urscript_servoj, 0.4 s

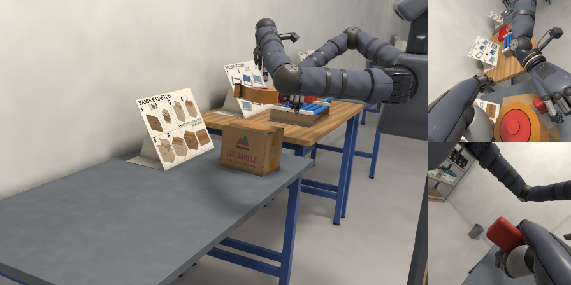R joints 112 23 -130 97 18 45 64, 429 55 1056, -15 49 -86, -35 79 51, 0, tips 14 48 119, 20 36 75, 5 35 76, -9 29 73, -30 60 90. L joints 90 40 -65 93 101 -71 -13, 555 87 1183, 5 -12 -99, -39 91 -13, 96, tips 15 27 114, 21 -120 115, 4 -121 117, -13 -121 112, -28 -117 93. Torso joints 725. Base. Camera -220 1860 1446, 47 -84 -27, -86 -50 7
servoj([1.9552, 0.4017, -2.2767, 1.6888, 0.3227, 0.7938, 1.1094]) # right
rq_move(255) # right
set_thumb([0.014, 0.048, 0.119]) # right
set_index([0.020, 0.036, 0.075]) # right
set_middle([0.005, 0.035, 0.076]) # right
set_ring([-0.009, 0.029, 0.073]) # right
set_little([-0.030, 0.060, 0.090]) # right
servoj([1.5624, 0.7041, -1.1302, 1.6306, 1.7675, -1.2439, -0.2288]) # left
rq_move(0) # left
set_thumb([0.015, 0.027, 0.114]) # left
set_index([0.021, -0.120, 0.115]) # left
set_middle([0.004, -0.121, 0.117]) # left
set_ring([-0.013, -0.121, 0.112]) # left
set_little([-0.028, -0.117, 0.093]) # left
set_torso([0.725])
set_base([0.000, 0.000, 0.0000])

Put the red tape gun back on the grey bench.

servoj([1.9843, 0.4542, -2.2800, 1.7785, 0.3547, 0.6508, 1.1233]) # right
set_thumb([0.014, 0.062, 0.113]) # right
set_index([0.020, 0.035, 0.069]) # right
set_middle([0.005, 0.034, 0.069]) # right
set_ring([-0.009, 0.029, 0.067]) # right
set_little([-0.029, 0.060, 0.091]) # right
servoj([1.5222, 0.7184, -1.1366, 1.6561, 1.7460, -1.2130, -0.2354]) # left
set_index([0.021, -0.120, 0.114]) # left
set_ring([-0.013, -0.121, 0.113]) # left
set_little([-0.029, -0.118, 0.092]) # left
set_base([0.000, 0.000, -0.0003])
